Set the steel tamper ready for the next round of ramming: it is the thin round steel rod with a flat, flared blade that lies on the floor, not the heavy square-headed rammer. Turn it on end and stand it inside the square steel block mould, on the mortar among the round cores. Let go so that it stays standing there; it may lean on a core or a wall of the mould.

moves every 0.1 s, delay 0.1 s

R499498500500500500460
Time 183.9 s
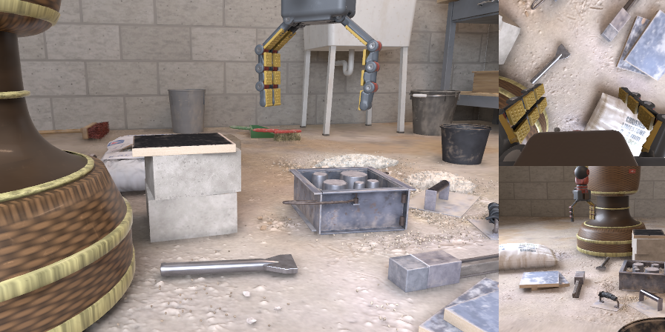C513 R524513396499600500584500446132e499342398

R497500502500501499460
R493503504500503497460
R486509508500507496500
R479516513500510494500
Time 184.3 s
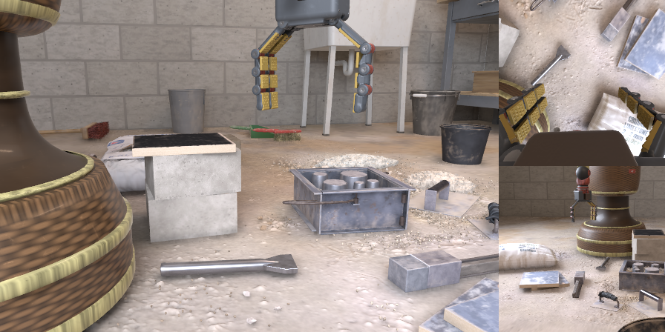C513 R520515398503600500581498441126e499343399

R473522517501513493460
R469525519502516493460
R467528521502517494460e493531517
R466531521503517496460
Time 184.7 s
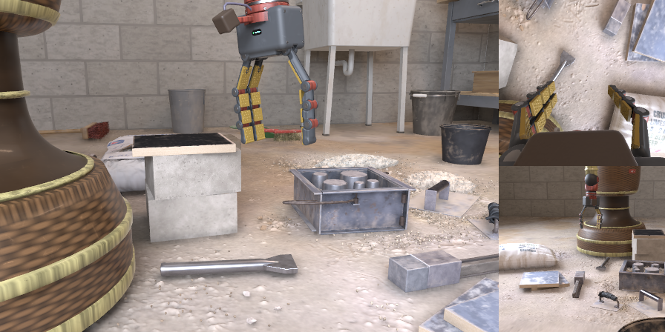C513 R508527406512599500565492424091e497353406

R467533521503517497460
R467534520504518499468
R467536519504518500500
R470538519504518500500
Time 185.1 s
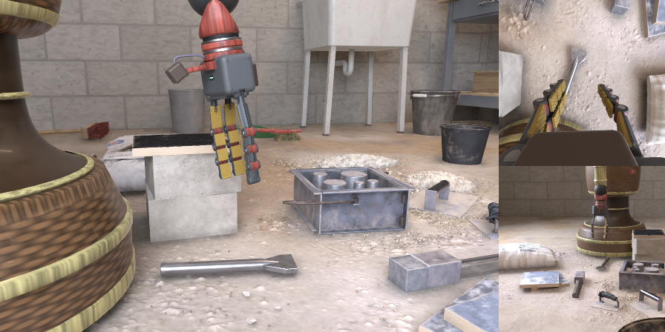C513 R494543414514599500541494409054e494370415

R471540518504518500500
R473541516504518500500
R478541513503515500500
R484539509502510500500
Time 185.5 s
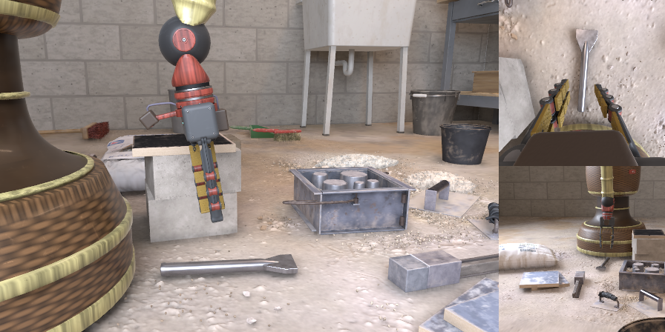C513 R482562421514599501516499401050e487389423

R491530506501505500500
R495519503
R499509501
R499503500
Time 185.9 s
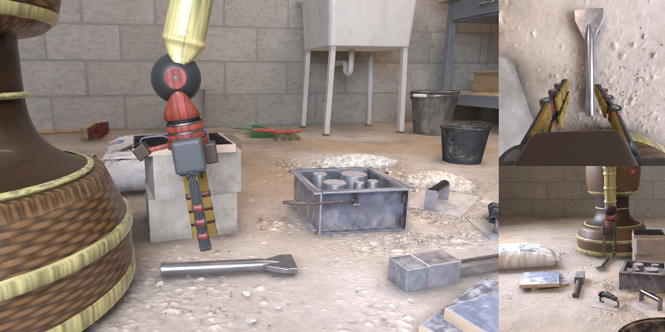C513 R479572423513599501512499401050e482399424

hold
hold
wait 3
R500497500
hold
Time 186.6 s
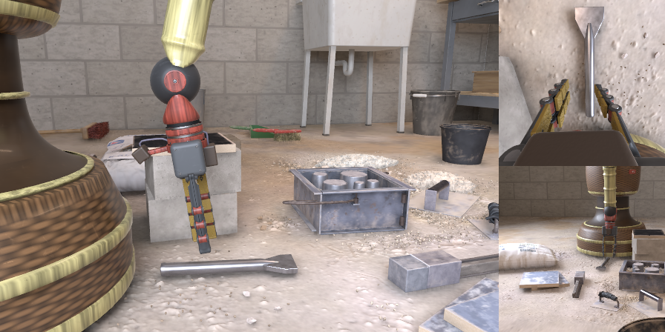C513 R479572423514599501512500401050e482400424

hold
hold
R501499499
R501500497
R501501496500501499500
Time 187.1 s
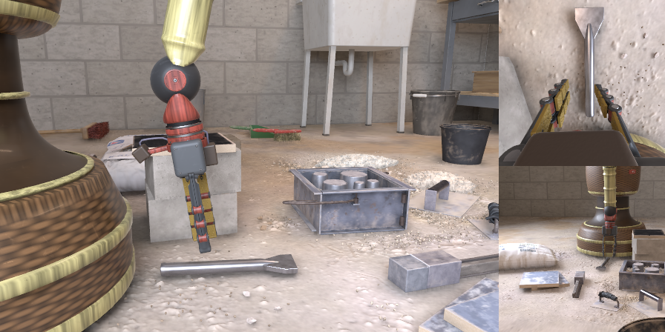C513 R480572422514599501512500401050e482400423

R501501495
R502501495
R502502496
R502502496500501500500
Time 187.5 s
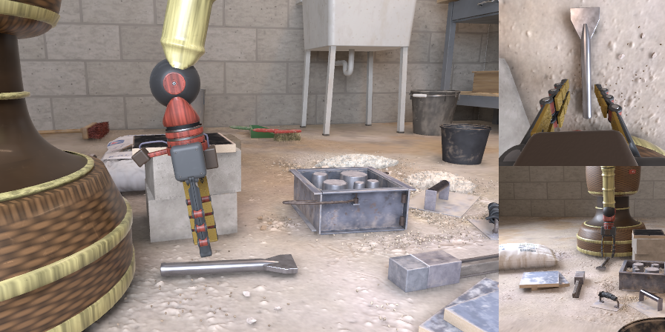C513 R480573420514599501511500401050e482401421

R502502497
R502502497
R500503497
R500503497
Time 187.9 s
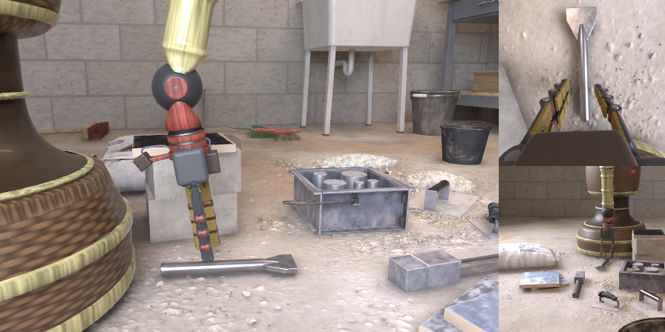C513 R481575419514599501510500401050e482403419

R501503498501501500500
R501503499
R500503499
R499504499
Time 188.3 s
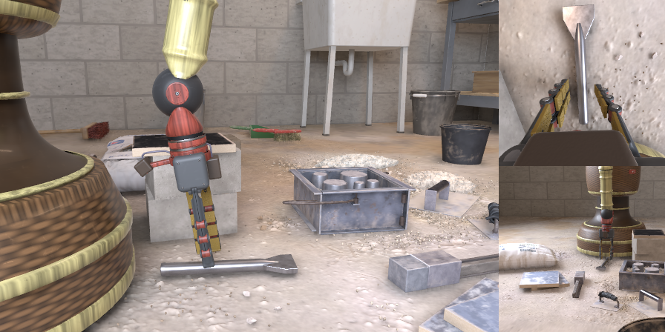C513 R481577418514599502509501400050e481405418

R500504500
R500504500
R500503500
R499503500
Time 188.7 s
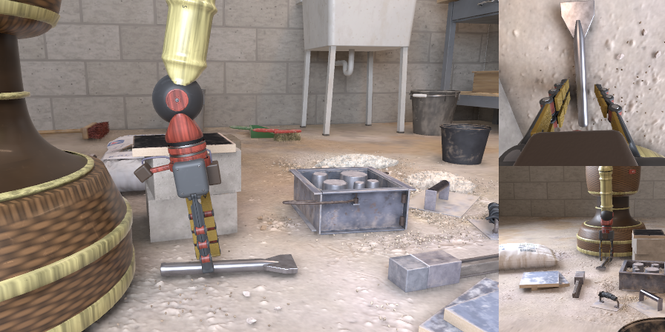C513 R481580418514599502509500400050e480407418

R500504500
R500504500
R500503500
R500502500
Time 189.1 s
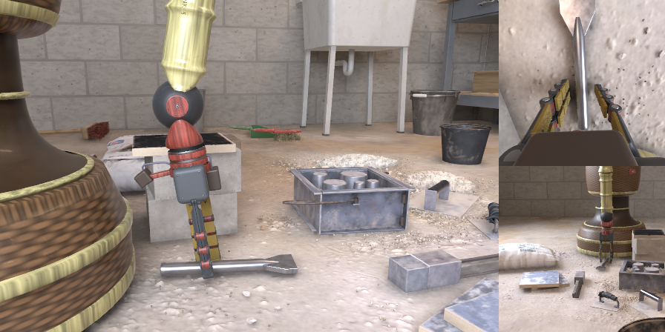C513 R481582418514599502509500400050e478409418

R500502500e494504501
R500502500e494504501
R500498500e501501501
hold
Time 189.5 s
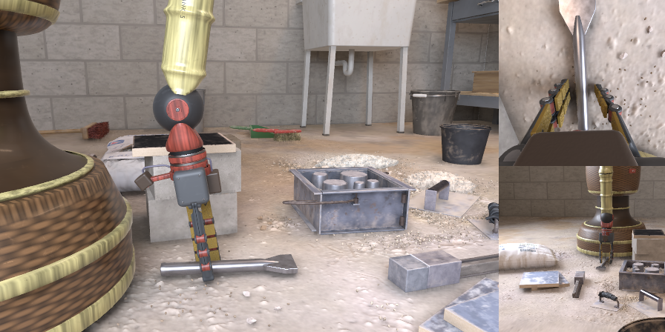C513 R481583418514599502509501400050e478410417

hold
hold
hold
hold
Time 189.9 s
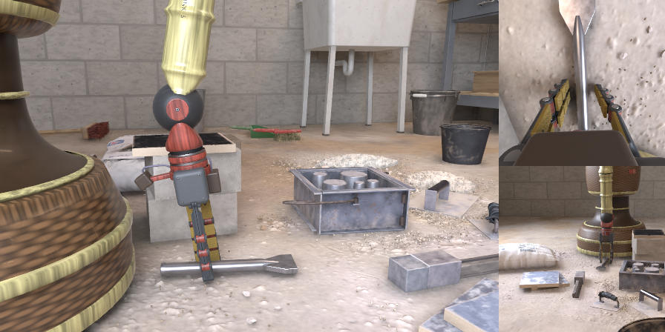C513 R481583418514599502509500400050e478410418

R500496500500500500460
R500494500500500500460
R500495500500500500460
hold
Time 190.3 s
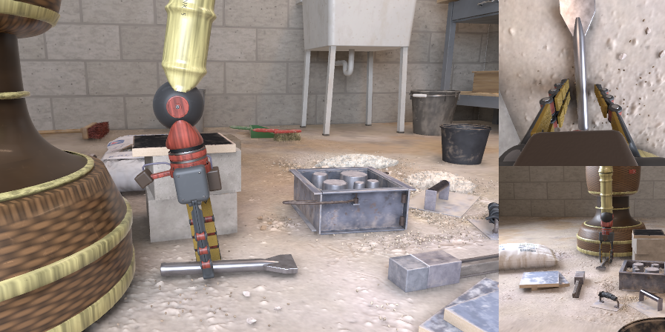C513 R481581418514599502509500400047e479409418

R500498500500500500460
R500498500500500499460
hold
hold
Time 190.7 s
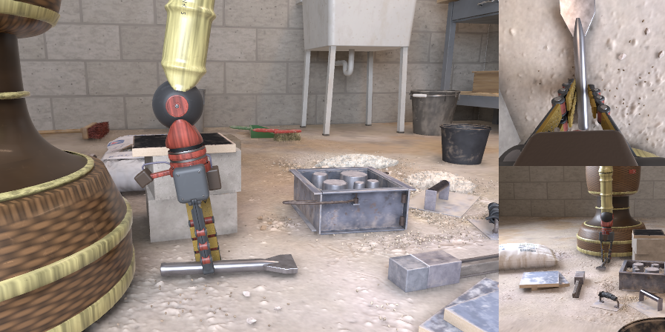C513 R481581418515599502510500400023e479409418

hold
hold
hold
hold
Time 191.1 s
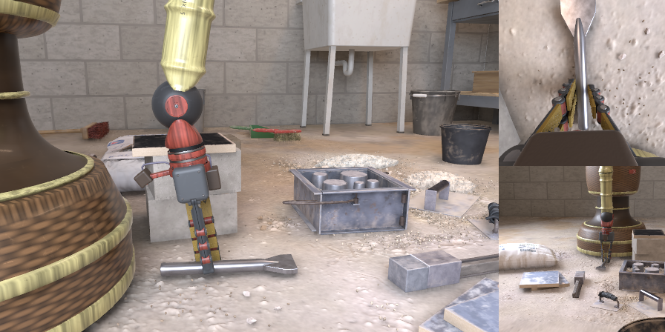C513 R481581418515599502510500400022e479409418

R500495500
R501490500
R504480500500500499500
R507472501500500497500
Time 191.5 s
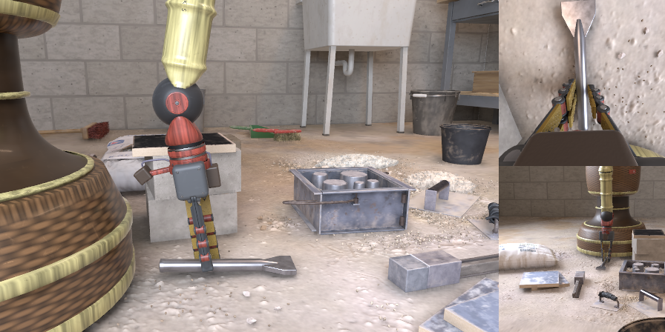C513 R481578418514599502509500400023e480405418

R510463501500500496500
R515458501500500494500
R522457502501500493500
R525461502501500492500
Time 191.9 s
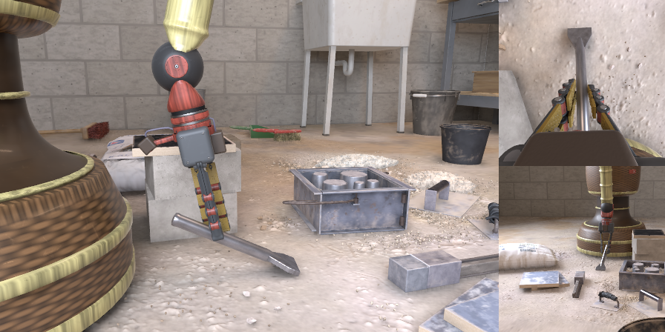C513 R488561419522598502509500400023e486390419

R531465503501500491500
R534468503500500491500
R537473503500500492500
R537479503501500494500
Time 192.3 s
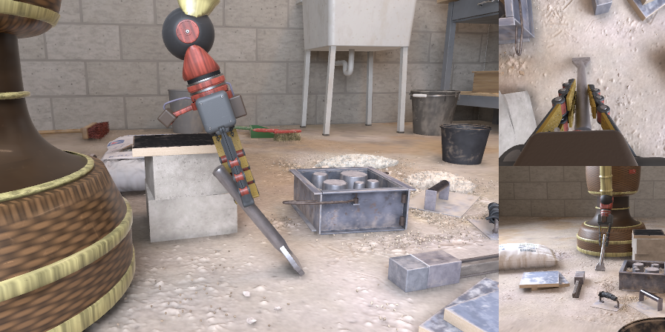C513 R502549420534594503509500400023e490379419

R536485503501500495500
R534489503500500496500
R528492503
R524490502
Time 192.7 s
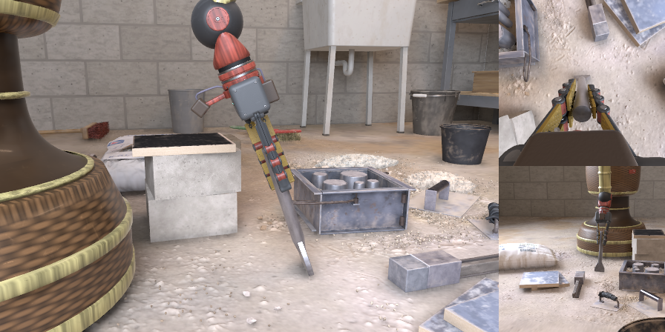C513 R517544422538592503509500400023e491375419

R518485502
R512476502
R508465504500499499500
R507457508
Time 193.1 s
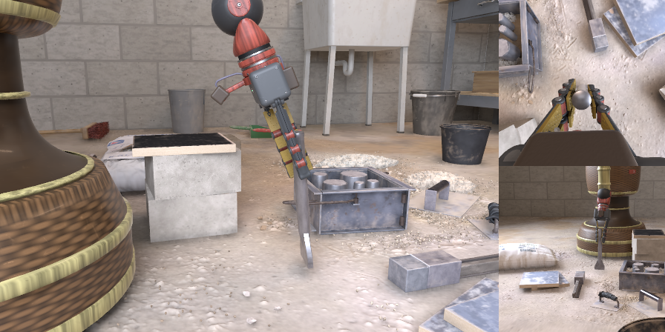C513 R523536423538592503510500400022e493367420

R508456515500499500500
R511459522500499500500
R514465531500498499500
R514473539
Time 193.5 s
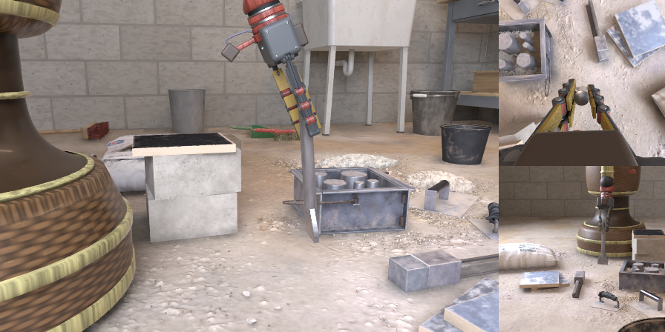C513 R528519432539592504512499401008e493350428

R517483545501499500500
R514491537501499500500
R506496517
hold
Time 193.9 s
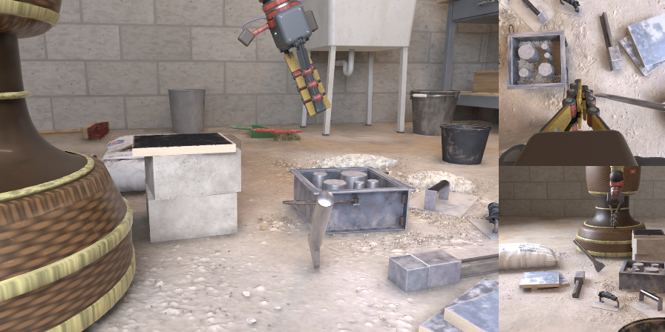C513 R533514447539592505513499401000e491347438

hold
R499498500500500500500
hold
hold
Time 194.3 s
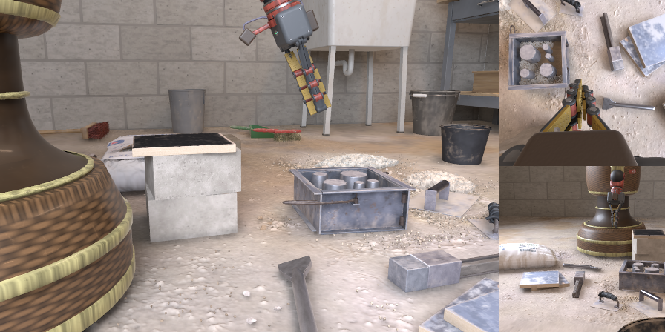C513 R533514447539592505513500401000e491347438

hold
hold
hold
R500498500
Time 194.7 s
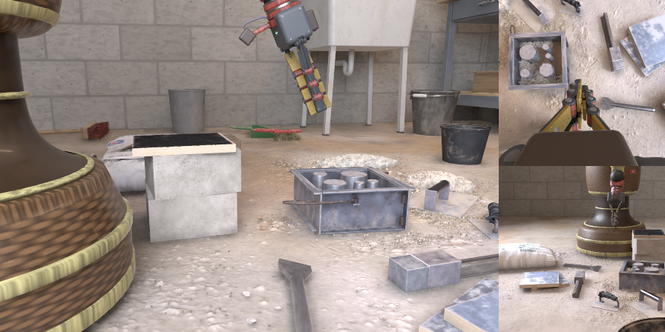C513 R533514447538592505513500401000e491347438

R499498497500499500540
R498498492499496500540
R495499483499493499540
R494500473498489499540
R492503466498485500540
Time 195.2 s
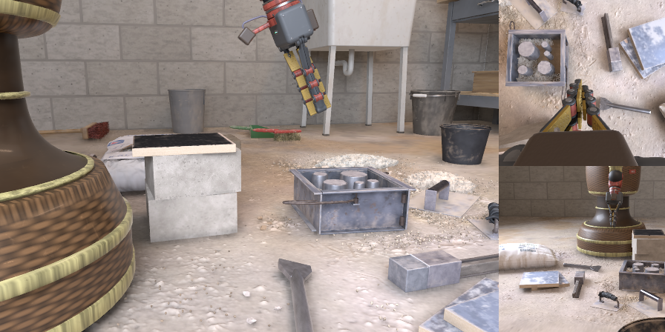C513 R532515441538592507521498402000e492347431

R492505463497483500540
R490507462497483500540
R491508463497483499500
R491511463497482499500
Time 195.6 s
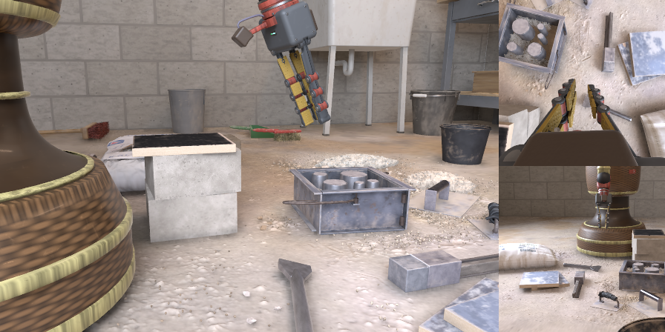C513 R529518425536592512545495411032e495350414

R490514463497482500500
R491515464497483500500
R492517465497483499500
R492519466497483499500
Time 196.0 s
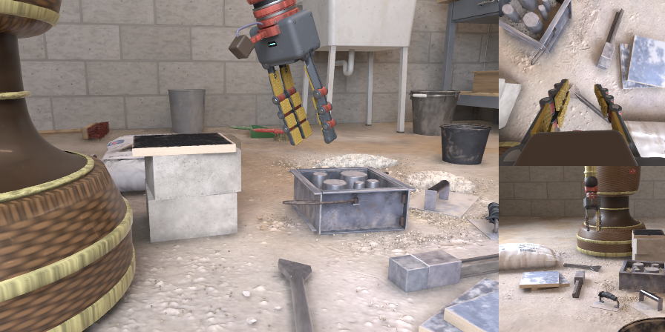C513 R525525410532593518567491427050e494357395

R492520467497483500500
R492522469496483500500
R492524470496483499500
R493526471497483499500
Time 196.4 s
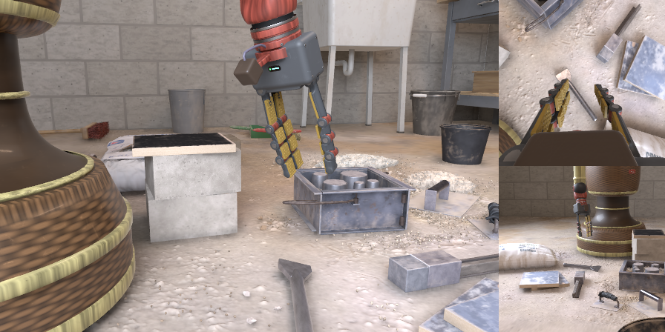C513 R522535396527594522584488448050e492368381

R494527473497483500500
R493529475496483500500
R494530477496483499500
R495532480497483499500
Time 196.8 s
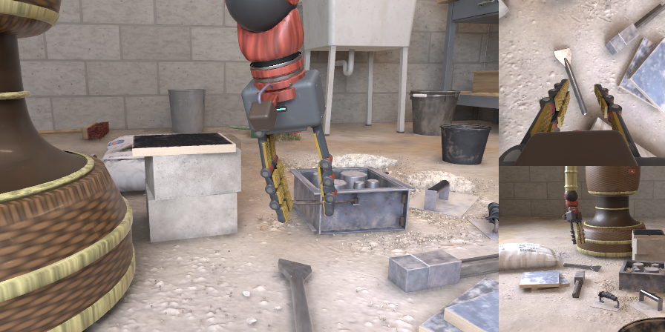C513 R519548384521595525595486473050e488381371

R496534483497483500500
R496535487497487500500
R498533490498493499500
R498527494
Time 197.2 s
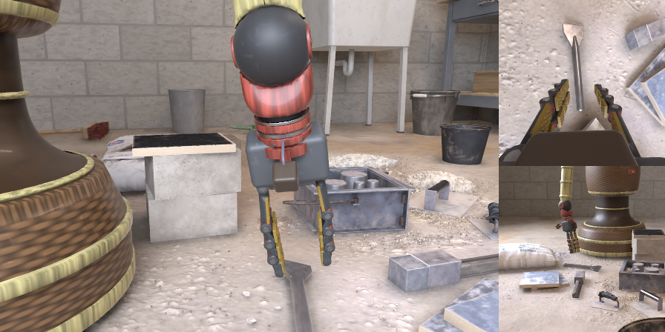C513 R517564377515595526599485495050e482399369

R499518498
R500509500
hold
R500499500
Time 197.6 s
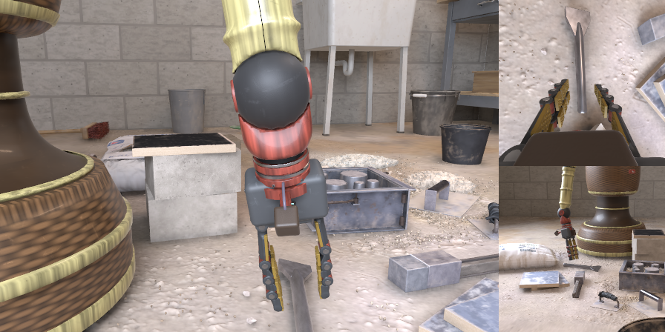C513 R517572376516595526599485496050e479405369

hold
hold
R500499501500500500492
R501501501
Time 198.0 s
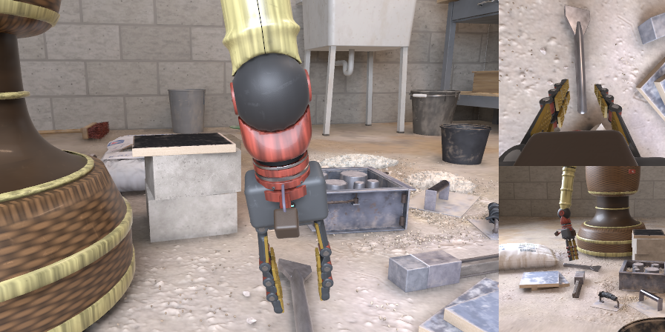C513 R517572376516595526599485496050e479406370

R501502501
R501503501
R501503501
R501503501499500499500
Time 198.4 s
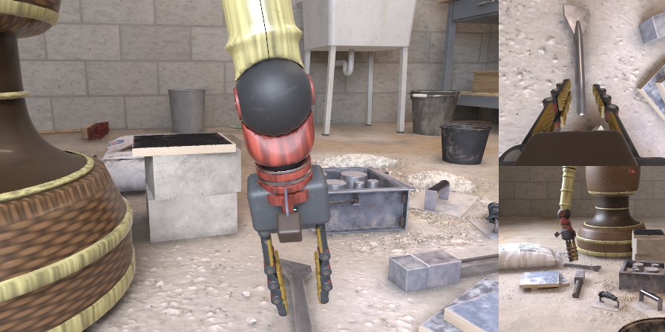C513 R518574376516595526599485496042e477409371

R501503500
R499504501
R499503500
R500502500
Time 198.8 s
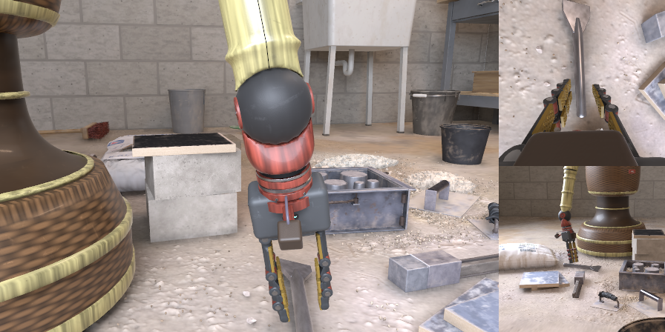C513 R518576377516595525599484496042e476411372

R500503500
R501503500
R499503500
R499503500
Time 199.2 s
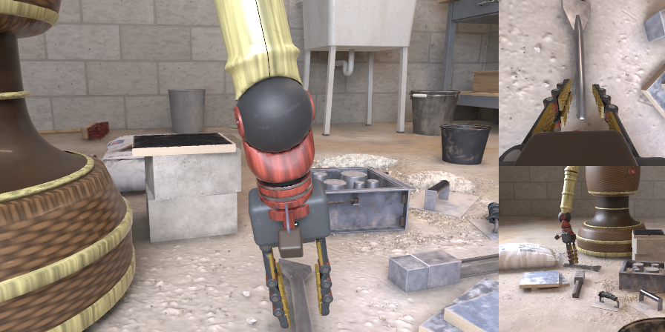C513 R518579377516595525599484496042e473414373

R500502500
R500502500
R500501500e487512505
R499502500e488511504
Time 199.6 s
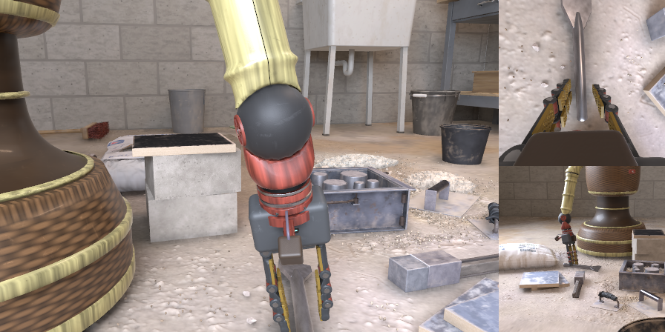C513 R518581377516595525599484496042e470418374

R500501500e493509502
R498502500e493509503
R500498500e498502502
Re499501500
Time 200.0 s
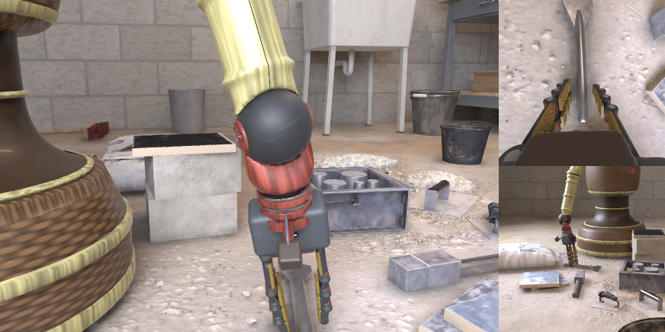C513 R518581376516596525599485496042e468419375

hold
hold
hold
hold
R499498501500500500487
